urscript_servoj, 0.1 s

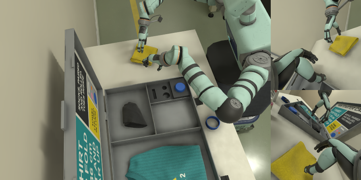R joints 87 58 -50 98 114 -67 5, 603 -69 78, 7 16 -98, 38 91 18, 58, tips 13 4 105, 18 74 106, 3 75 105. L joints 113 76 -74 119 95 -66 65, 570 114 138, 12 -8 -99, -85 51 -14, 47, tips 12 -10 104, 18 -69 105, 3 -70 105. Torso joints 97. Base. Camera 640 753 1024, 2 -51 -86, -99 8 -7
servoj([1.5264, 1.0196, -0.8685, 1.7024, 1.9819, -1.1686, 0.0927]) # right
rq_move(72) # right
set_thumb([0.013, 0.004, 0.105]) # right
set_index([0.018, 0.074, 0.106]) # right
set_middle([0.003, 0.075, 0.105]) # right
servoj([1.9723, 1.3332, -1.2926, 2.0724, 1.6528, -1.1464, 1.1275]) # left
rq_move(106) # left
set_thumb([0.012, -0.010, 0.104]) # left
set_index([0.018, -0.069, 0.105]) # left
set_middle([0.003, -0.070, 0.105]) # left
set_torso([0.097])
set_base([0.000, 0.000, 0.0000])

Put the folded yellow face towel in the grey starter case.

servoj([1.5119, 1.0365, -0.8572, 1.7134, 1.9957, -1.1638, 0.0812]) # right
set_thumb([0.013, 0.003, 0.105]) # right
set_middle([0.004, 0.074, 0.105]) # right
rq_move(105) # left
set_thumb([0.013, -0.010, 0.104]) # left
set_middle([0.003, -0.069, 0.105]) # left
set_base([0.000, 0.000, 0.0004])
